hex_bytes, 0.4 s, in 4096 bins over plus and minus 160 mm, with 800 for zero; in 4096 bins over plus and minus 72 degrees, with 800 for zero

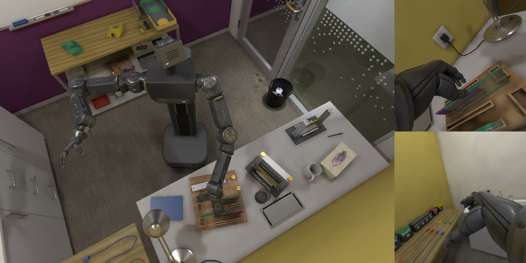R -582 995 327, 25 53 -81, -86 -26 -44, 81, tips 13 -10 103, 18 89 104, 3 90 105, -11 90 102, -24 88 86. L 79 1402 153, 1 100 -3, -22 3 98, 14, tips 12 -26 105, 19 -52 106, 5 -53 105, -9 -33 55, -18 -32 50. Base. Camera 2291, -2 90 43, 100 2 0

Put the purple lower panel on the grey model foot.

8008008008008008000008008008008008008008008008008008008008008008007FD80E921803809800D20800800800800800800800800800800800800800800800800800800
